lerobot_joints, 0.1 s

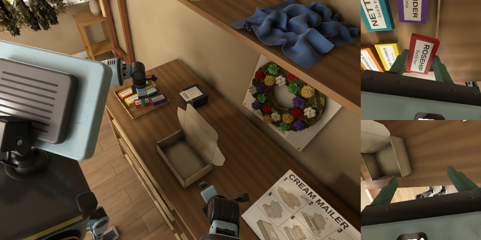R joints 139 65 -117 114 101 -56 48, 503 -271 172, 27 36 -89, -1 -93 -37, 110. L joints 102 52 -82 78 83 -88 10, 568 386 69, -1 0 -100, -29 -96 0, 53. Torso joints 427. Base. Camera 251 -404 946, 37 50 -78, 82 -57 3
{"right_j1.pos": 138.6, "right_j2.pos": 65.1, "right_j3.pos": -116.6, "right_j4.pos": 113.6, "right_j5.pos": 101.5, "right_j6.pos": -55.7, "right_j7.pos": 47.7, "right_grip.pos": 100, "left_j1.pos": 102.1, "left_j2.pos": 51.6, "left_j3.pos": -81.7, "left_j4.pos": 78.2, "left_j5.pos": 83.0, "left_j6.pos": -88.0, "left_j7.pos": 9.6, "left_grip.pos": 49, "t1.pos": 427.4, "forward.pos": 0.0, "left.pos": 0.0, "turn_left.pos": 0.0}

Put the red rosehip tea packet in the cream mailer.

{"right_j1.pos": 138.6, "right_j2.pos": 65.2, "right_j3.pos": -116.6, "right_j4.pos": 113.5, "right_j5.pos": 101.6, "right_j6.pos": -55.7, "right_j7.pos": 47.5, "right_grip.pos": 100, "left_j1.pos": 102.2, "left_j2.pos": 49.5, "left_j3.pos": -81.2, "left_j4.pos": 82.7, "left_j5.pos": 82.2, "left_j6.pos": -89.3, "left_j7.pos": 17.3, "left_grip.pos": 44, "t1.pos": 427.4, "forward.pos": 0.0, "left.pos": 0.1, "turn_left.pos": 0.0}
